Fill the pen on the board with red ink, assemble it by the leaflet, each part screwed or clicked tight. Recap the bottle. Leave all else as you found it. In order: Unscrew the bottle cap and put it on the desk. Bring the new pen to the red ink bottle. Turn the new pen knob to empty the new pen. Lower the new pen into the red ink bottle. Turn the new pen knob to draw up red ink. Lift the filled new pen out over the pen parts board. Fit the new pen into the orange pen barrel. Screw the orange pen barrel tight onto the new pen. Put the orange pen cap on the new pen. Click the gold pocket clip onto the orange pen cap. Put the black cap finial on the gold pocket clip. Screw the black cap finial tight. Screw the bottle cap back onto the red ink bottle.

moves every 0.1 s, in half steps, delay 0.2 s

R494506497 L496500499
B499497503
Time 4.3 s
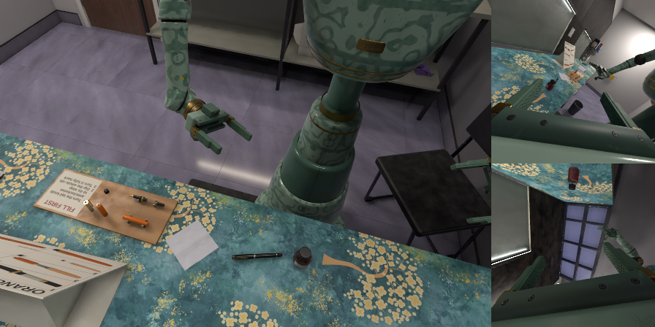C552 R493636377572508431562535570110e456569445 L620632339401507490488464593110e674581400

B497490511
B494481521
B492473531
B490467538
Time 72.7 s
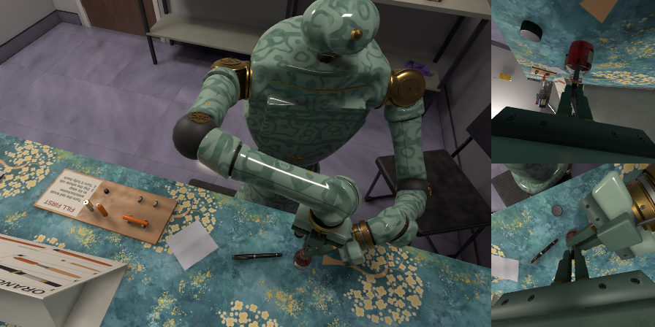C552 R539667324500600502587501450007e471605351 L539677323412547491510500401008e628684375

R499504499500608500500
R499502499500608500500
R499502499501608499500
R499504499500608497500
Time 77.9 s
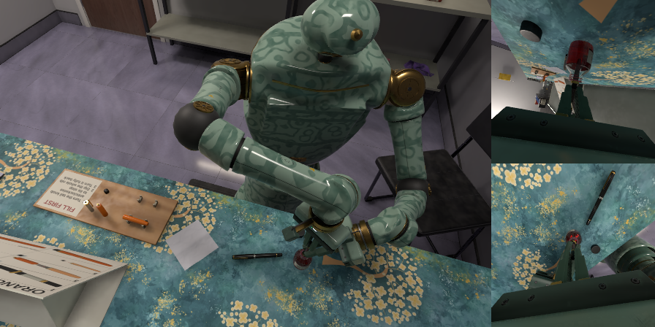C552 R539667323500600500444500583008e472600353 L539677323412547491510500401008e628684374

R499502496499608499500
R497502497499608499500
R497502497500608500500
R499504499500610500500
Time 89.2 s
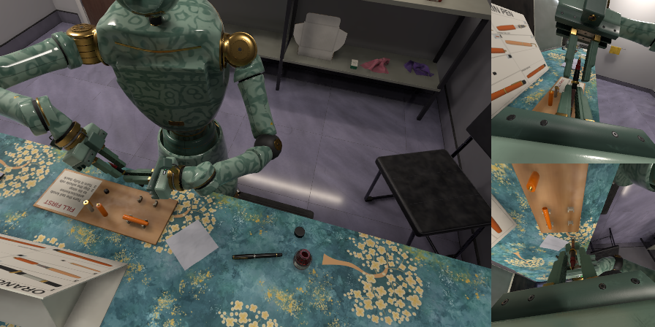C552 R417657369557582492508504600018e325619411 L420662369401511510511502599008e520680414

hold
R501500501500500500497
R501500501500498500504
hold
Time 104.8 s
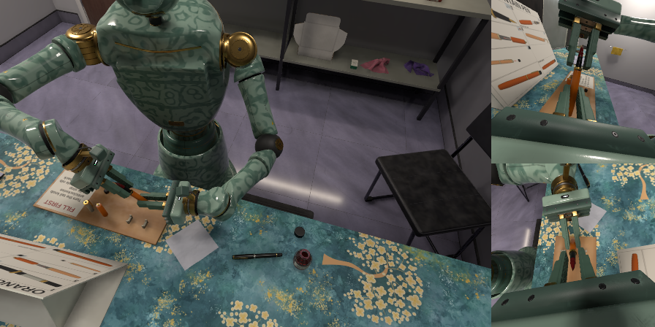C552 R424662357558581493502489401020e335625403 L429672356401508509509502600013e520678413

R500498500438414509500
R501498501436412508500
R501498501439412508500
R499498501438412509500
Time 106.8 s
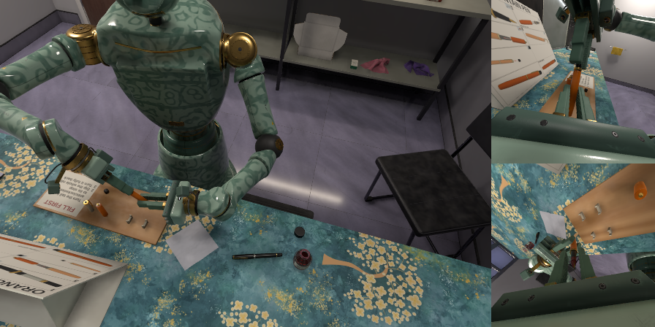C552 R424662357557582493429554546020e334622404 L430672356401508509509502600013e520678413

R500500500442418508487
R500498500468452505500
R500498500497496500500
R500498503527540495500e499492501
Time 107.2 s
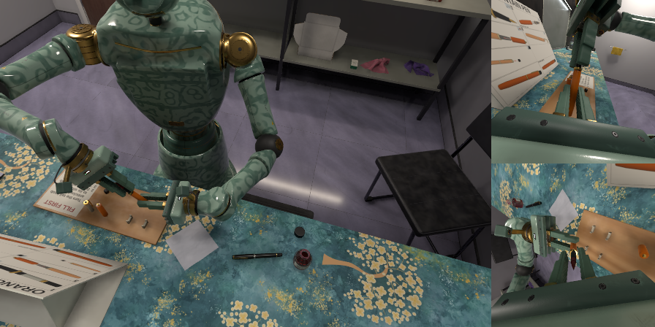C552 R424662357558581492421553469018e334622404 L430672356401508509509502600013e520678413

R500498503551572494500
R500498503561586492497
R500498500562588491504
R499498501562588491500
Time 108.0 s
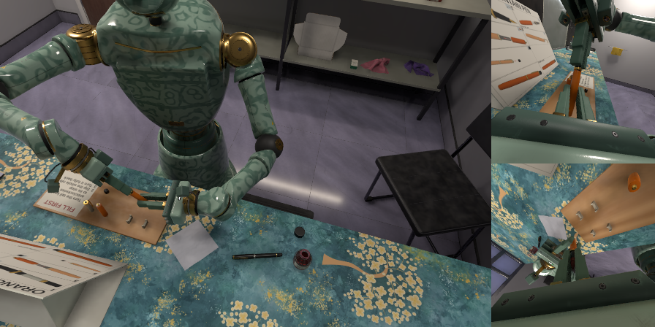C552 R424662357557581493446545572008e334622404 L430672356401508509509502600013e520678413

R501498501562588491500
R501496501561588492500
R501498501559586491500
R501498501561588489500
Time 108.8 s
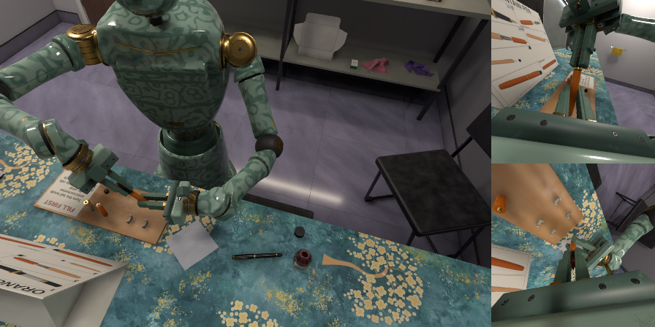C552 R424662357557582493566460563008e335623403 L430672356401508509509502600013e521678413

R500498500562588491500
R500498500562590491500
R500498500562590491500
R500498500559588491500
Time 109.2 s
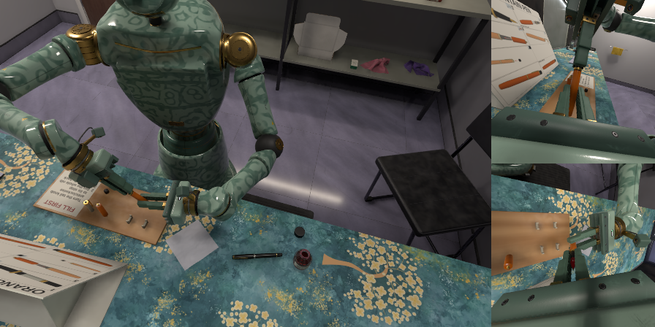C552 R424663357557582493580442486008e335623404 L430672356401509509509502600013e521678413

R500498500562588491500
R500498500562588491500
R500498500562588491500
R500498500561588492500
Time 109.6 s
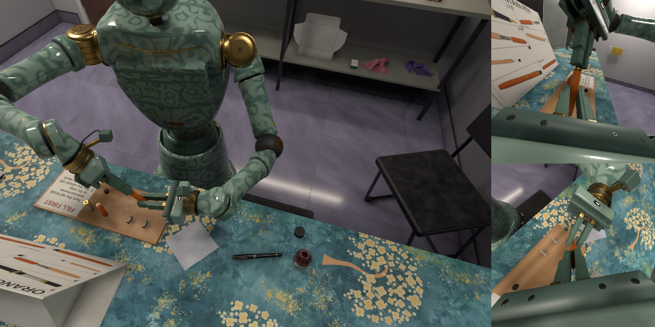C552 R424662357558581493543462418009e335625403 L430672356401509509509502600013e520678413

R500498500561588492500
R500498503562588491500e499500501
R500498503556582491500
R500498503535550495500
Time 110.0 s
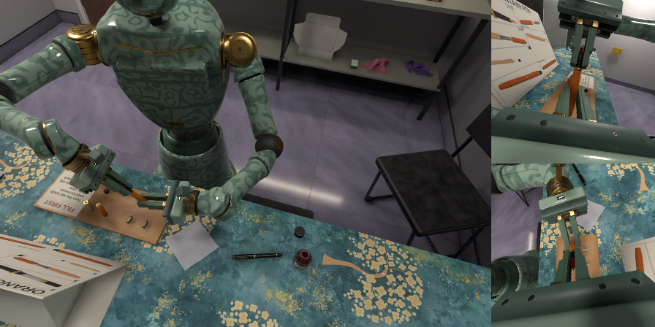C552 R424662357557582493478507403009e335626403 L430672356401508509509502600013e520678413

R500498500513518498500
R500498500
hold
R500498503499498499511
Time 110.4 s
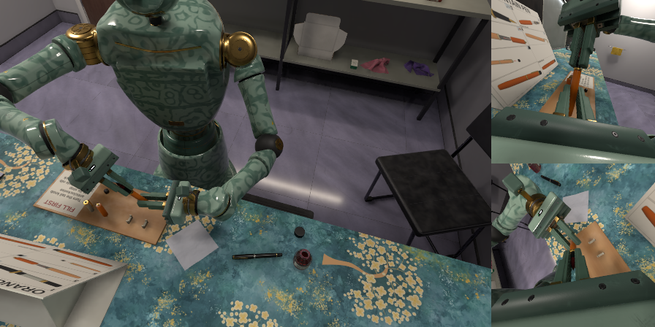C552 R424662357557582493443533425009e335626403 L430672356401508509509502600013e520678413

R500498503497496500500
R500498500492488500500
R500498500470458505500
R500500503449428506500
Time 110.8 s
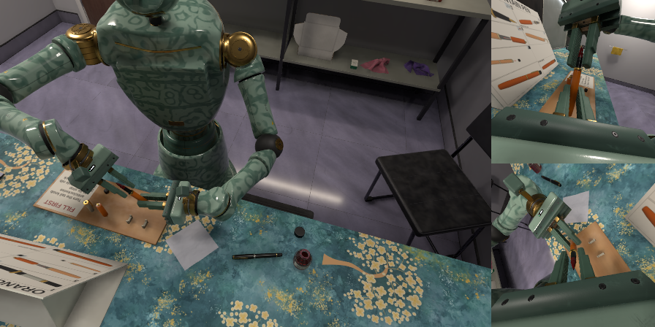C552 R424662357558581492444533424020e335626404 L430672356401509509509502600013e520678413

R500500503439414508500
R499500501438412509500
R500498500438412509500
R501498501438412509500
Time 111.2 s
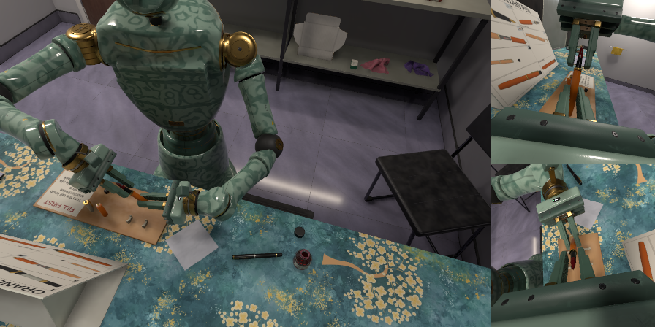C552 R424662357558581493486501401020e334625404 L430672356401509509509502600013e520678413

R501498501438412509500
R501498501438410509500
R500498500438410509500
R499498501438412509500
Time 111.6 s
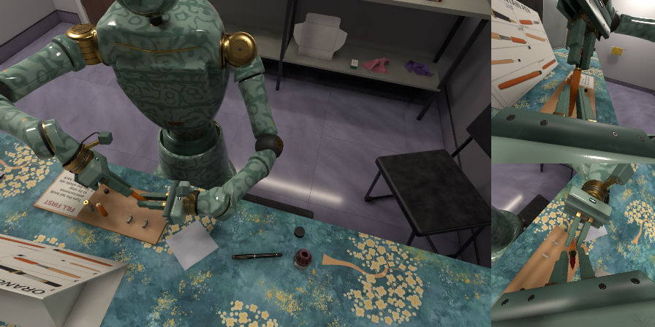C552 R424662357558581493550458424020e335624403 L430672356401509509509502600013e520678413

R499500501438412509500
R499500501438412509500
R501498501438412509500
R501498501439412508500
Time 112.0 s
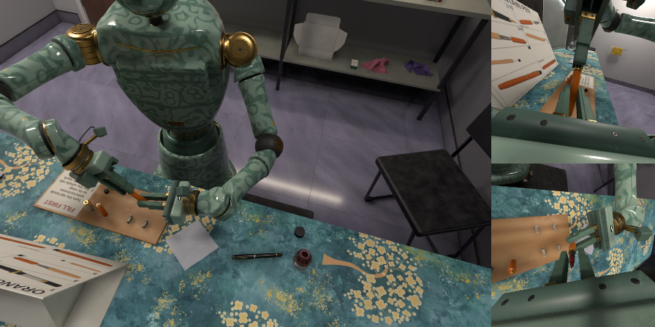C552 R424662357557582493582443496020e335623403 L430672356401509509509502600013e520678413

R499498501439412508500
R499500501439412508500
R500498500439412508500
R500498500439412508500
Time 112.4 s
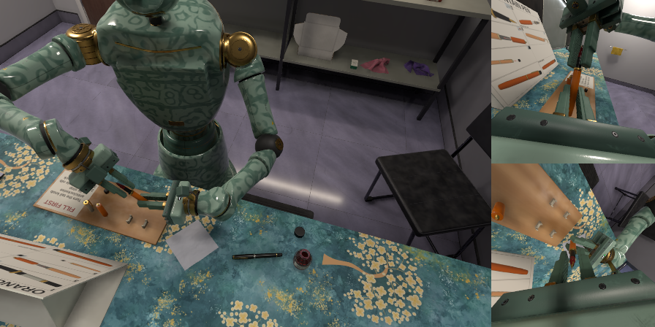C552 R424662357557582493560464571020e335623403 L430672356401508509509502600013e520678413

R500498500438412509500e499490501
R500498503438412509500
R500498503438412509500
R500500500439410508500
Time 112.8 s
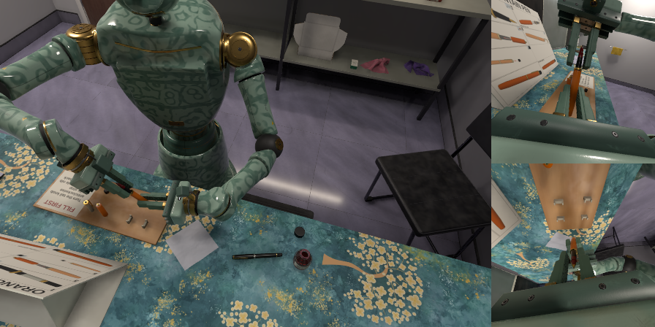C552 R424662357557582492500509600020e335622404 L430672356401509509509502600013e520678413

R500500500439410508500
R501498501438412509500
R500498503438412509500
R499498501439412508500
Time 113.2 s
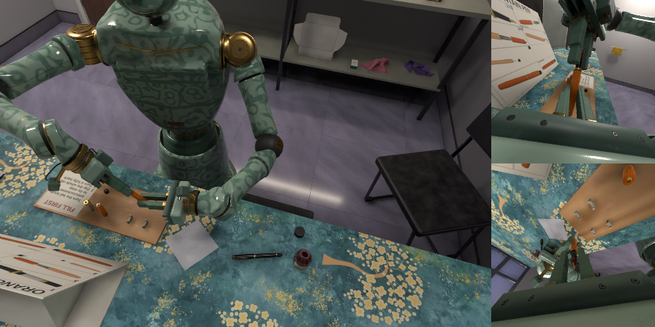C552 R424662357557582492440548563020e335622404 L430672356401509509509502600013e520678413

R500500500439412508500
R501500501442418508488
R501498501466452506500
R500498503496494501500
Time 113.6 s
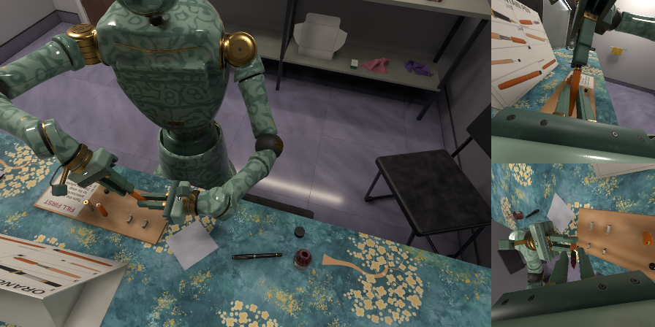C552 R424662357558581492419557487020e334622404 L430672356401509509509502600013e520678413

R499498501528540497500
R499498501552574492497
R501498501559588491500
R501498501561588492500e500494500
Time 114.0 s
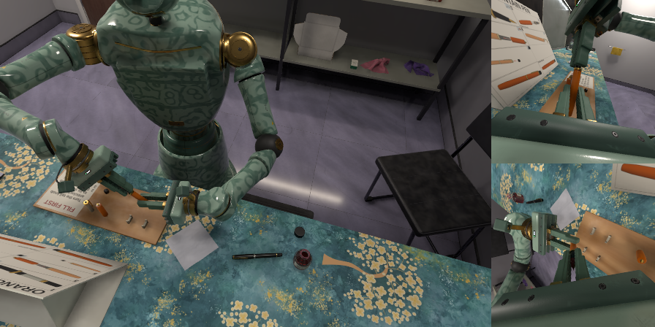C552 R424662357557581492419555477009e334622404 L430672356401508509509502600013e520678413

R501498501562586491500
R501498501561588489500
R500498503559588491500
R500498503561588492500
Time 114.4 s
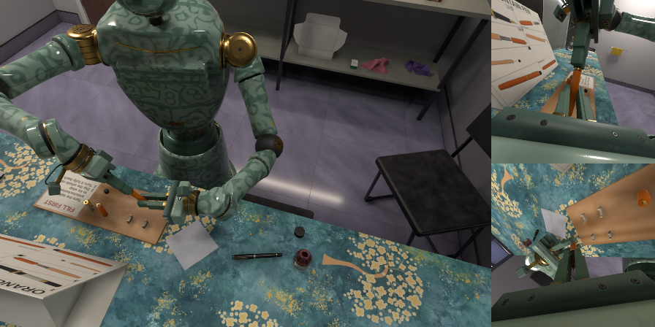C552 R424662357557582492435551556008e335621404 L430672356401508509509502600013e521678413

R501498501562588491500
R501498501561588489500
R501498501559588491500
R501498501559588491500
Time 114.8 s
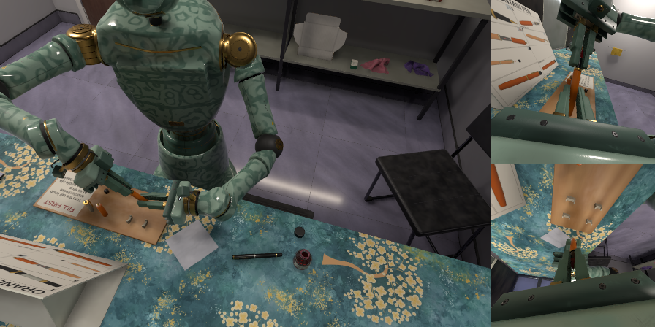C552 R424663357557582492492515599008e335622404 L430672356401508509509502600013e520678413

R501498501561588489500
R500498500562588491500e499496501
R500496500561590492500
R503496500559588491500
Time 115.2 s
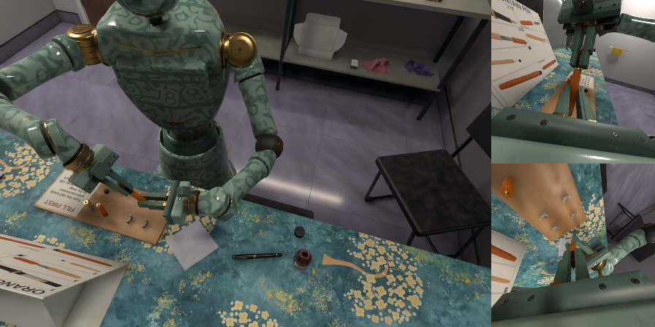C552 R424663357557582493555469578008e335623403 L430672356401508509509502600013e521678413

R501498499561590489500
R499498499561588492500
R500498500561590492500
R500498500559590491500
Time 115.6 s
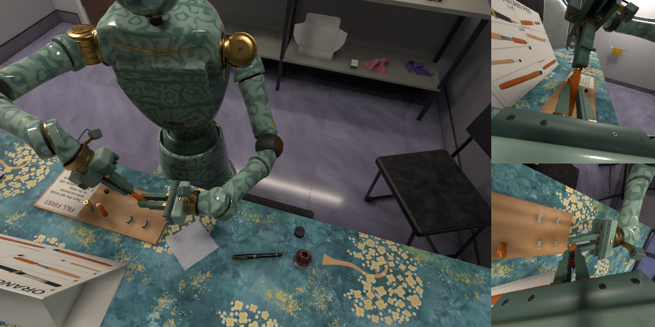C552 R424663357557582493582443507008e335623403 L430672356401508509509502600013e521678413

R500498500559588491500
R499498499562588491500
R500498500562588491500
R500498500561590492500
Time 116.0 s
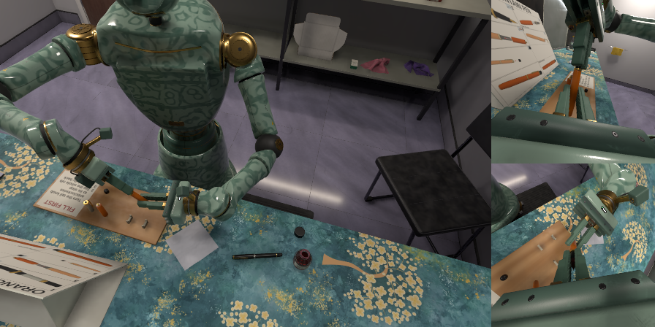C552 R424662357557582493557455431008e335624403 L430672356401508509509502600013e520678413

R500498500561590492500
R500498500562588491500
R499500501561588489500e499500501
R499500501556584491500
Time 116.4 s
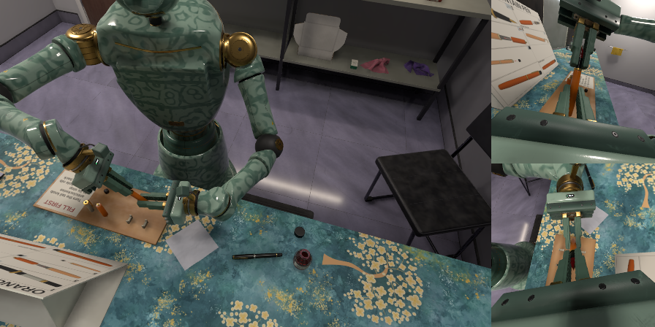C552 R424662357557582493494496400008e335625403 L430672356401508509509502600013e520678413

R499498501535550495500
hold
hold
R500498503500500500500
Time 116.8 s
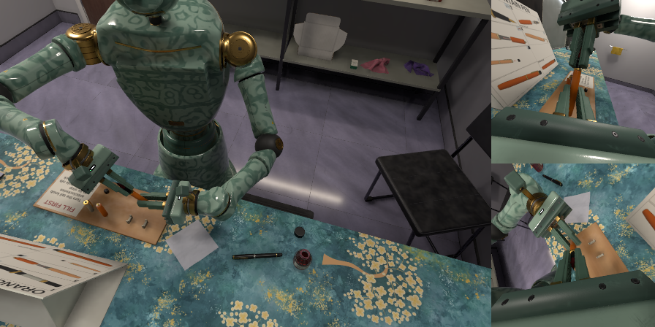C552 R424663357558581493444533424008e335625404 L429672356401509509509502600013e520678413

hold
hold
R500498500497496500512
R500498500490486502500
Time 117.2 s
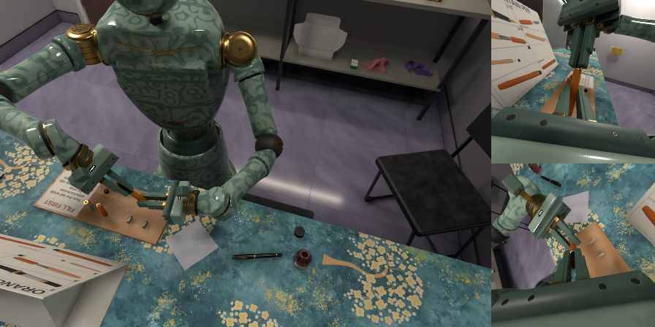C552 R424663357558581493443533425008e335625403 L429672356401509509509502600013e520678413

R501498501470458505500
R500498503449428506500
R500498503439414508500
R499500501438412509500
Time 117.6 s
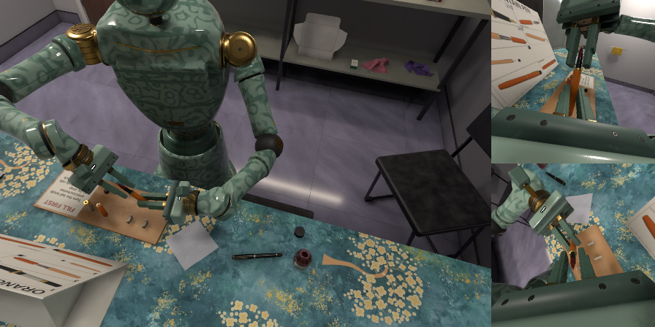C552 R424662357558581493456524414020e335625403 L430672356401509509509502600013e520678413

R501500501438414509500
R501498501438412509500
R500498500438412509500
R500498500439412508500
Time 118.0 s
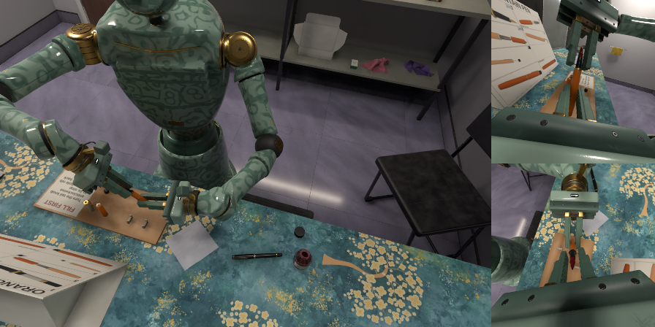C552 R424663357558581493519478404020e335625403 L430672356401509509509502600013e520678413

R501498501439412508500
R500498503438414509500
R499498501436412508500
R499498501442418508480
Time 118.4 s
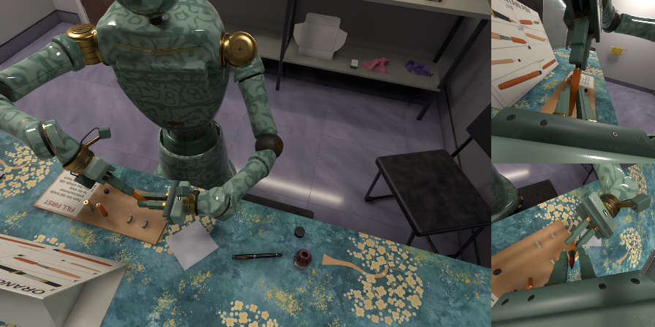C552 R424662357558581493572446456020e335624403 L430672356401509509509502600013e520678413

R500500500468452505500
R501500501497494500500
R501498501527540495500
R501498501549574492500
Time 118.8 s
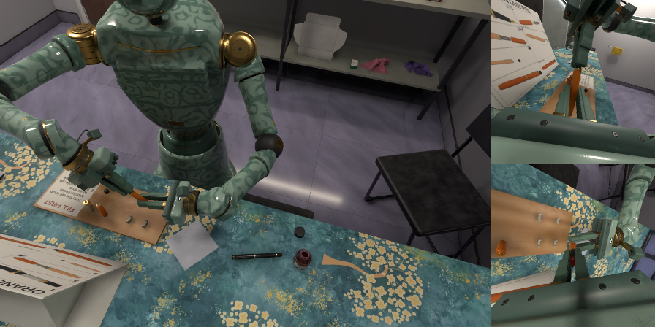C552 R424662357557582493581445521008e335623403 L430672356401508509509502600013e520678413

R501498501559586491500
R501498501562588491500e500498500
R501498501562588491500
R501498501562588491500
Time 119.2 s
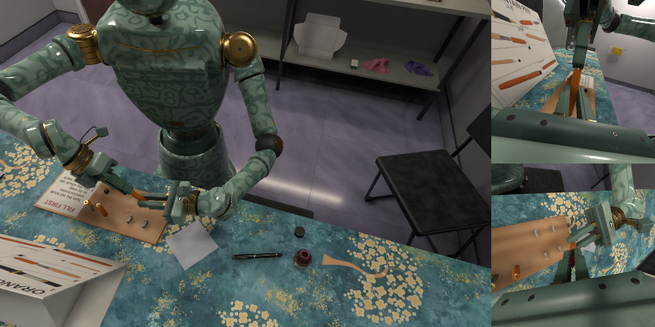C552 R424662357557582492575444466008e335624404 L430672356401508509509502600013e520678413

R501498501562588491500
R501498501561588489500
R501498501561588489500
R501498501562588491500
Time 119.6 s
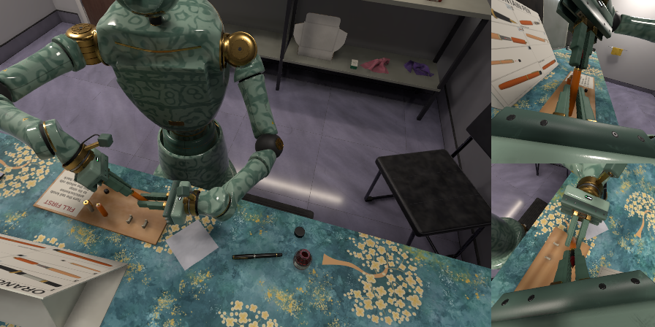C552 R424663357557582493527473408008e335624403 L430672356401508509509502600013e520678413

R501498499562588491500
R500498500559584491500e500500500
R500498500537552494500
hold
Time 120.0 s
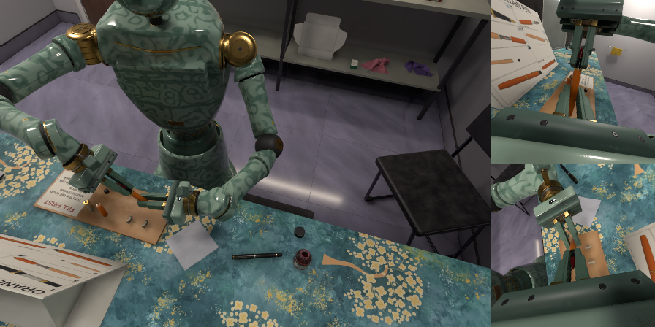C552 R424662357557582493462519409008e335626403 L430672356401508509510502600013e520678413

hold
hold
R500500503500502500520
hold
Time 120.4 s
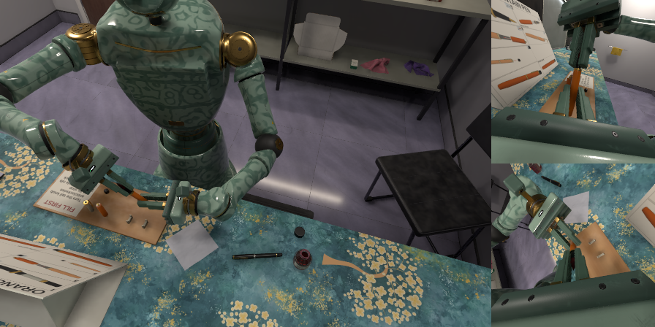C552 R424662357558581493444533424008e335625403 L430672356401508509509502600013e520678413

hold
hold
R497494500
R492486503
R482472504500498500500
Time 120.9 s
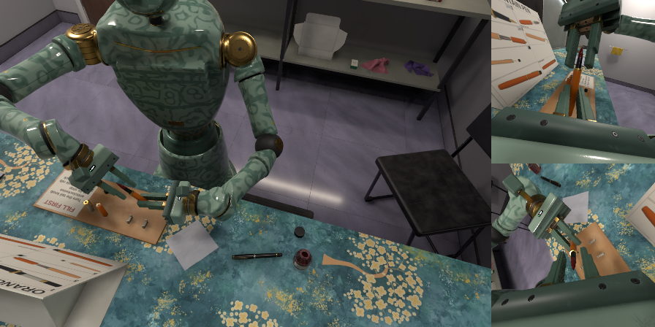C552 R424663357558581492443533425028e335625404 L430672356401509509509502600013e520678413

R472458506
R465456505494490506500
R465468505485472513500
R466486503475454523500
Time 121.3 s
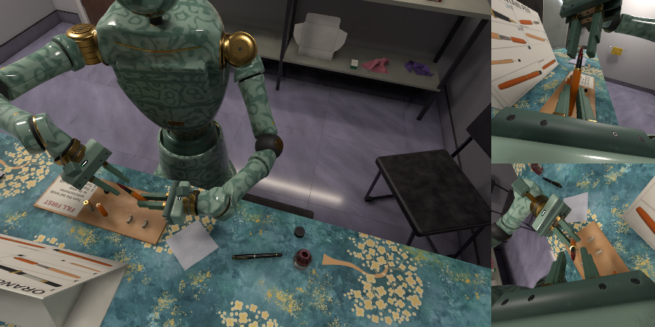C552 R420657357558581493444533424028e332623405 L430672356401508509509502600013e520678413

R469504503468436533500
R472514503466422537500
R472516500469416537500
R470514502475414537500
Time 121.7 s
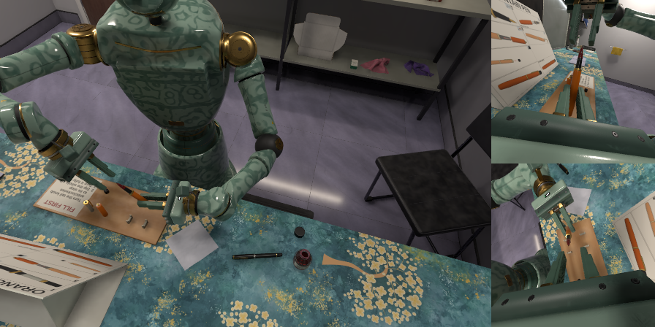C552 R413654358546589495469511405028e332615406 L430672356401509509509502600013e520678413

R470514502479412536500
R470516502485412536500
R470520502490416533500
R470532502496430527500
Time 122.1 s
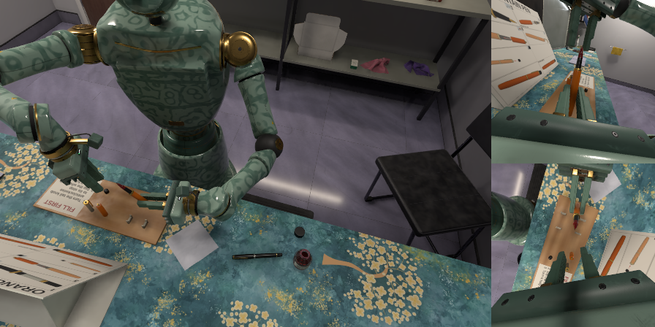C552 R406657358522597499535491407028e338607404 L430672356401508509509502600013e520678413

R470550502499452518500
R475564500499474510500
R482570502500490503500
R489558500
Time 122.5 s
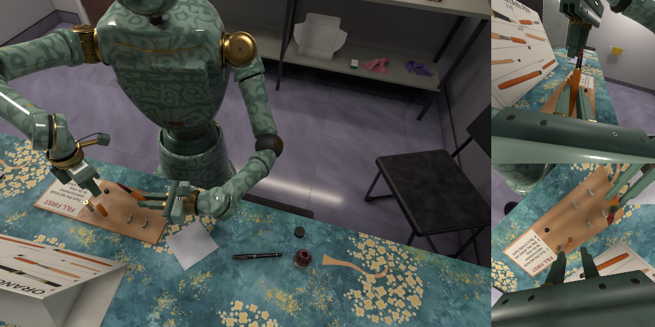C552 R400665358503600501578499437028e342605403 L430672356401508509509502600013e520678413

R496536501
R500518503
R501506501
hold
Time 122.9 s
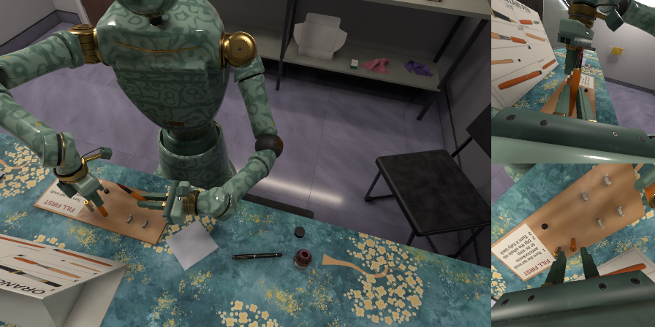C552 R397678358501600501580500441028e340611402 L430672356401509509509502600013e520678413

hold
R500502500
R500508500499500501500
R500518500
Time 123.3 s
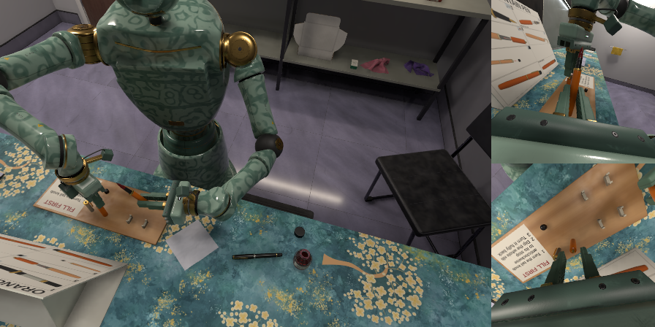C552 R397679358501600501580500440028e340612402 L430672356401509509509502600013e520678413

R499528501
R499534501
R500534500
R501526501
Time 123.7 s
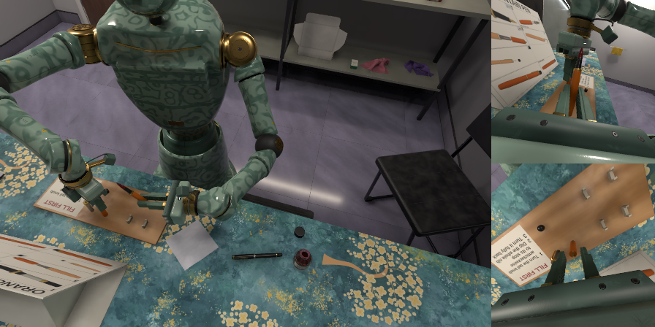C552 R397684358501600500580500440028e341614401 L430672356401509509509502600013e520678413

R501514501
R500506503
hold
hold
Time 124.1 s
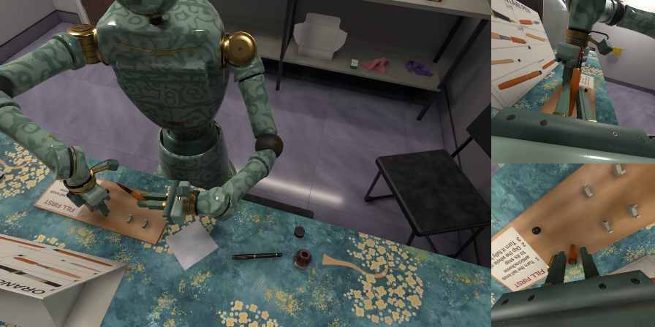C552 R397689358500600500580500440028e341617401 L430672356401509509509502600013e520678413

R500498500500500500472
hold
hold
hold
hold
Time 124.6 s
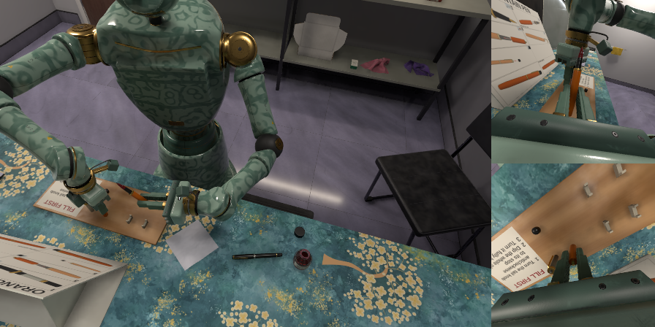C552 R397689358500600501580500440014e341618401 L430672356401509509509502600013e520678413

hold
R500488500
R500476500
R500460503500498500500
R503446503500494497500
R507432501496480490500
